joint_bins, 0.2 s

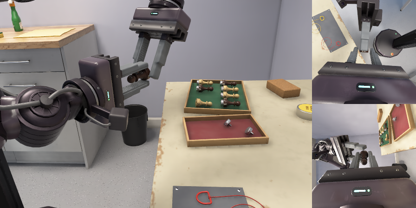R joints 53 7 -71 78 -26 24 -44, 445 285 195, -14 99 -1, 0 -1 -100, 26. L joints 109 81 -100 107 -77 32 -140, 441 300 200, 8 -54 -84, -99 -14 0, 38. Torso joints 690. Camera 803 -10 350, -67 61 -43, 69 72 -5

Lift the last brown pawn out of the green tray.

128 128 128 129 128 128 128 0 128 128 128 128 128 128 128 87 128
